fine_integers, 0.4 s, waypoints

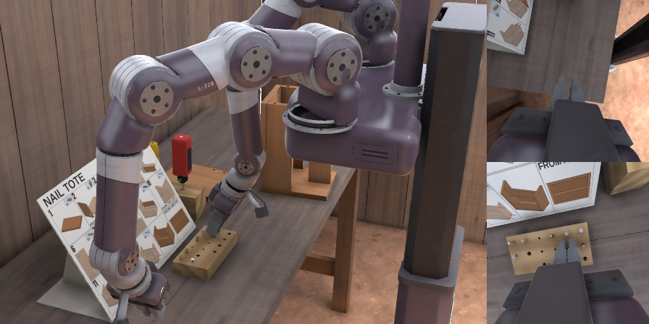R 378 -52 816, 43 0 -90, -1 -100 -1, 6. L 314 370 889, 1 -52 -85, -100 0 -1, 13. Base. Camera -205 1259 1663, 33 -85 -42, -93 -36 0
37751,-5161,81587,-30628,236,-6895,621,31443,36990,88890,19139,-19210,5508,1255,0,0,0

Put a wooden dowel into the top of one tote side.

36286,-15364,92853,-30600,-121,-6867,44,31431,36993,88892,19141,-19213,5511,1255,-3,-19,0
